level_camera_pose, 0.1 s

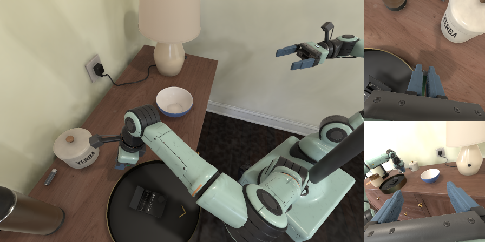R 430 365 589, -96 20 -18, -16 12 98, 94. L -158 534 221, -40 91 -9, -12 5 99, 14. Camera 626, 6 80 59, 100 -7 0
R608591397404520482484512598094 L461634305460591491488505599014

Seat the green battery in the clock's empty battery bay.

R604592395405523480482511598089 L463633303463593500508503600008
